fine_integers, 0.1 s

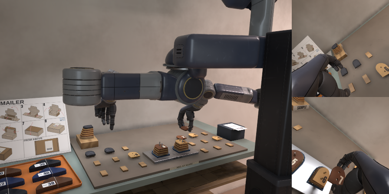R 468 29 141, 2 0 -100, 97 23 2, 46, tips 15 15 124, 24 76 125, 6 75 125, -10 42 56, -22 42 51. L 414 411 195, 2 1 -100, -97 -25 -2, 58, tips 15 -11 124, 24 -83 125, 6 -83 125, -10 -40 66, -21 -40 59. Base. Camera -574 488 497, 96 -23 -18, -23 -97 1
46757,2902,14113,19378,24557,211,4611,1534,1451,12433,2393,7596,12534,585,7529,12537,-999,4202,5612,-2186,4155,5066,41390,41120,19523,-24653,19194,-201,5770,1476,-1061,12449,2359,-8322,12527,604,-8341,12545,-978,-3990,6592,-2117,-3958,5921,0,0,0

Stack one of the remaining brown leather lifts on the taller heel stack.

46780,2863,13256,19375,24555,199,3143,1691,3751,11952,2286,6459,12345,587,6403,12245,-1046,4149,5677,-2148,4158,5051,41403,41593,18340,-24661,19195,-208,6736,1477,-571,12450,2358,-8803,12526,604,-8841,12545,-982,-3983,6581,-2180,-3967,5866,-12,25,0
